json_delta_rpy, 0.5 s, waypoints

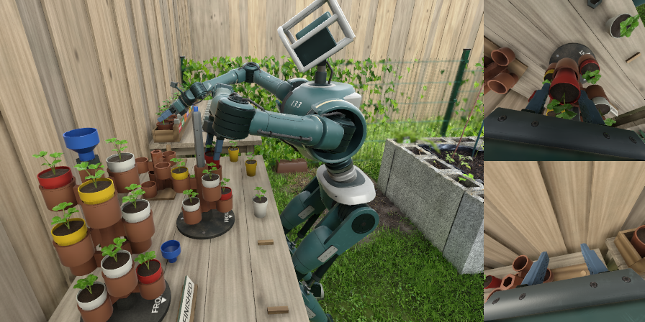R 650 -309 276, 84 -1 -55, 0 -100 1, 62. L 407 57 236, 22 12 -97, -49 87 0, 55. Base. Camera 341 955 611, -4 -91 -41, -100 5 -2

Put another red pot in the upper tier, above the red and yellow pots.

{"right": {"position": {"x": -0.1, "y": 0.0, "z": 0.2}}, "left": {"position": {"x": 0.4, "y": 0.1, "z": -29.9}, "rotation": {"roll": -0.1, "pitch": -0.1, "yaw": 0.0}, "grip": 0.47}, "base": {"forward": -0.2, "left": 0.1, "turn_left": 0.0}}
